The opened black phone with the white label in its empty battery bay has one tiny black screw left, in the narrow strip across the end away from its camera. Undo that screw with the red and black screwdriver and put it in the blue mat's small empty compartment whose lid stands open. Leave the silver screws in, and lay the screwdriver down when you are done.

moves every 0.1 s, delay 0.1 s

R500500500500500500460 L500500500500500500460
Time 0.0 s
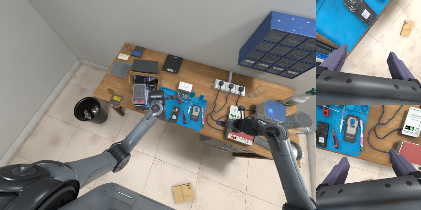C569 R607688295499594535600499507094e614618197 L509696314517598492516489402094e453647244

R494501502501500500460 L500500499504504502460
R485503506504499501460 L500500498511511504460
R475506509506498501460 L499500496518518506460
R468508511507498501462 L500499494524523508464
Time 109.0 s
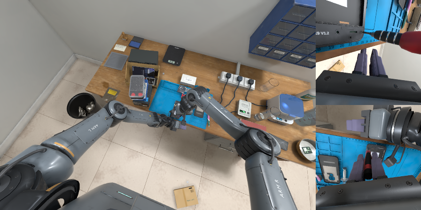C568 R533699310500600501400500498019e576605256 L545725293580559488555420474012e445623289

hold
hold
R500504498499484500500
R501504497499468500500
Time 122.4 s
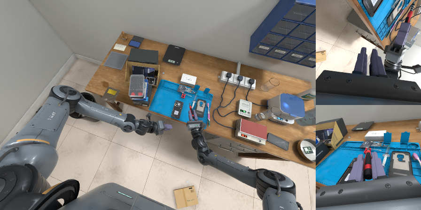C569 R556699312495521598600500505019e600629217 L519701284576564511561424522012e405614296

R499525500e497524500 L500524500e501523499
R500522500e499522500 L500521501e500521500
R501519500e501520500 L500519501e500520500
R501519500e500520500 L500520501e500520500
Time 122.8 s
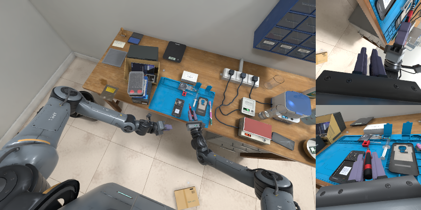C569 R558697314494521598600500506019e602626218 L522699285576564511561424523012e409612297

R500518500e500519500 L500519500e500519500
R499513500e503516501 L500513500e499516501
R500506500e504509501 L500505500e498509502
hold
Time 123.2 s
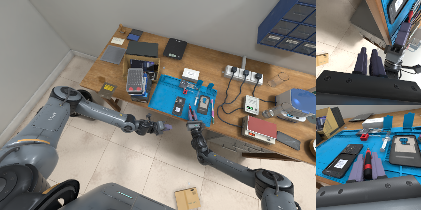C569 R560696314494521598600500506019e605626220 L523698286576564511561424523012e409611297

hold
R500500500
hold
R500501500500500500508
R500504500
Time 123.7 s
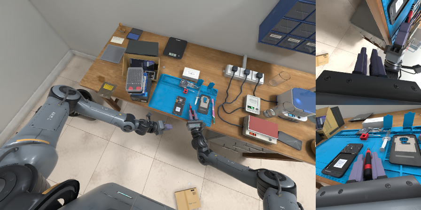C569 R558697313494521598600500506019e603627218 L521699285576564511561424523012e407613296

R500507499
R500507499
R499504500
R500502501
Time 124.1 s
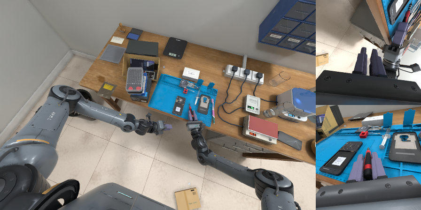C569 R558699312494521598600500506019e601628218 L521699285576564511561424523012e407613296

hold
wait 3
R500500500500500500510
R500500500500500500504
hold
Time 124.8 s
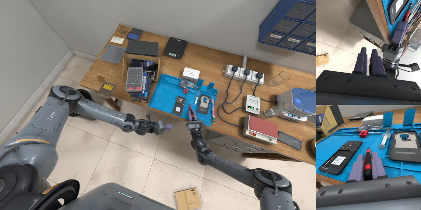C569 R558700313494521598600500506019e601629218 L521699285576564511561424523012e407613296

hold
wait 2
R500500500500500500508
hold
hold
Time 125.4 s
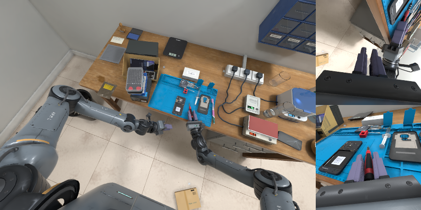C569 R558700313494521598600500506024e601629218 L521699285576564511561424523012e407613296

hold
hold
hold
hold
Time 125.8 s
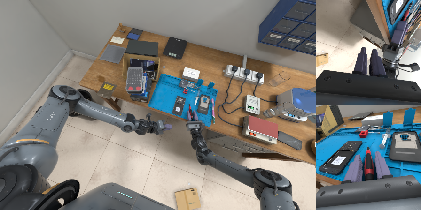C569 R558700313494521598600500506032e601629218 L521699285576564511561424523012e407613296

hold
R500499500
R500495499498500500500
R500490498496500500500
R500486498495500500500
R498485499493501500500
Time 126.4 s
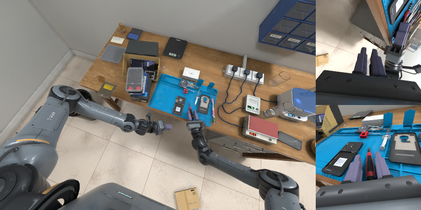C569 R558697312494525597600500506032e604626218 L521699285576564511561424523012e407613296

R496488500487503500500
R494492500482505501500
R493495500480506501500
R491497500480506501478
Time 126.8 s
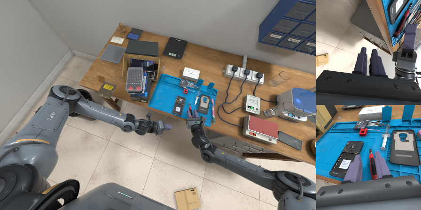C569 R555692312499545589600502500032e610618218 L521699285576564511561424523012e407613296

R490498500480506501500
R491498500481505501500
R492498500481505501500
R492500499481505501500
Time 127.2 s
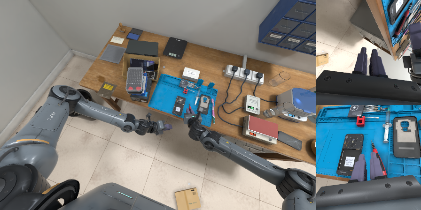C569 R552691312506569573600502490009e612614220 L521699285576564511561424523012e407613296

R491503498481505501500e477523507
R491506497481506503500
R490508496480507504500
R490508497480506504500
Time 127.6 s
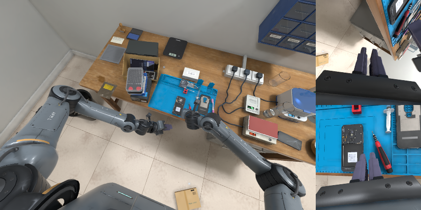C569 R548692312509586550598502481009e603623224 L521700285576564511561424523012e407613296

R489508497480506505500
R488509496479507505500e467495536
R489509496480506504500e474484538
R492508497484505503500e480482531
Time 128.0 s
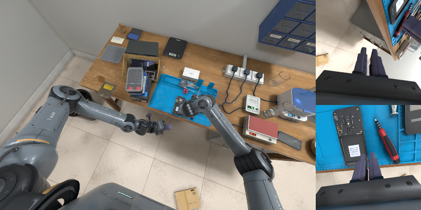C569 R543696310505598522596502471009e588626236 L521700284576564511561424523012e407613296

R494508497489503502500e487486521
R497508498495501501500e494492511
R499507499e499496504
R500505500e501496502
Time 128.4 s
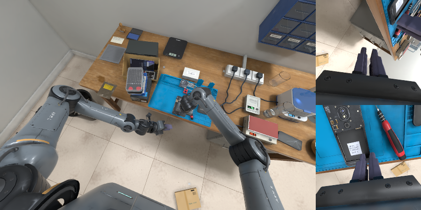C569 R541699309503600508594500467009e582620246 L521699285576564511561424523012e407613296

R500504501e501497501
hold
hold
hold
R500501499
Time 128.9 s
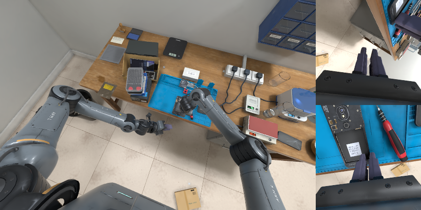C569 R541701310503600508594500467009e582619246 L521700285576564511561424523012e407613296

R500503499e502497502
Re502495504
R500501500
R500501500
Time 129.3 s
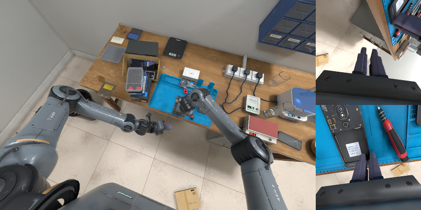C569 R541701310503600509594500467009e583618247 L521699285576564511561424523012e407613296

hold
hold
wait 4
R500501500
hold
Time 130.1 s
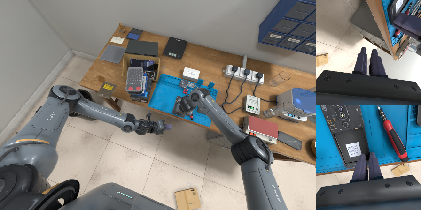C569 R541701309503600509594500467009e583618247 L521699285576564511561424523012e407613296

hold
hold
R500501500500500500490
hold
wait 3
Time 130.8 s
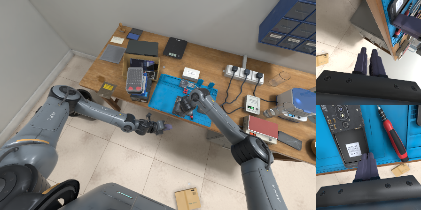C569 R541701310503600508594500467001e583618247 L521699285576564511561424523012e407613296

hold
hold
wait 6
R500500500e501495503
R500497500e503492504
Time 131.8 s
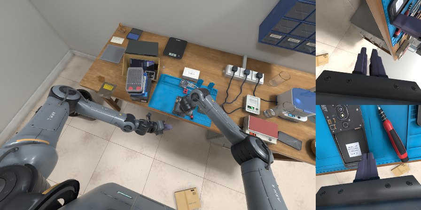C569 R541701310503600508594500467001e583618247 L521699285576564511561424523012e407613296

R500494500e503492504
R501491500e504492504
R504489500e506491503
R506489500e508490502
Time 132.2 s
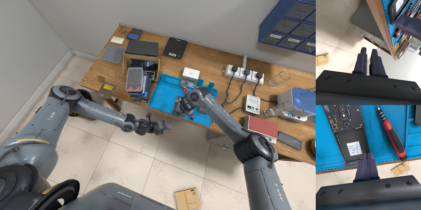C569 R541699309503600508594500467001e584614249 L521700285576564511561424523012e407613296

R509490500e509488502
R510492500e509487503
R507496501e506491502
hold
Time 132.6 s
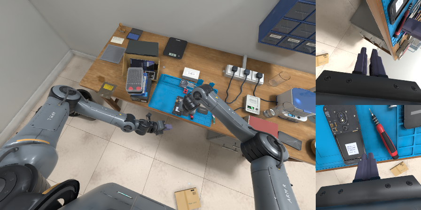C569 R544695309503600508594500467002e588609250 L521700285576564511561424523012e407613296

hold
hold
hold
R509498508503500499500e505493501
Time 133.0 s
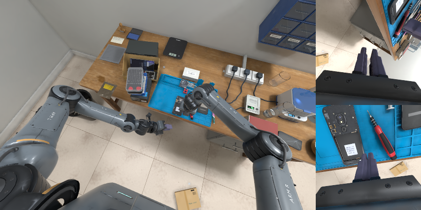C569 R545695310503600508594500467002e589609250 L521699285576564511561424523012e407613296

R519495517506500498500e511486501
R528493525508500497500e513486499
R533492530510500497500
R534492531511500496500
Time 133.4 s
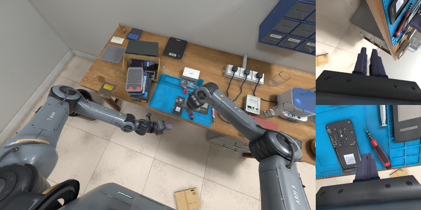C569 R552693316506599516594500467001e592604250 L521699285576564511561424523012e407613296

R535493532511500496500e511499492
R535495532511500496500e510500492
R535499531511500496500e508498495
R534502531511500496500
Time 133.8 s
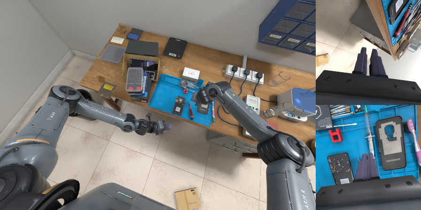C569 R568690330511594532594500467001e597602247 L521700285576564511561424523012e407613296

R534506531511501497500
R534509530511500497500
R532510529510500496500
R529509526509500497500
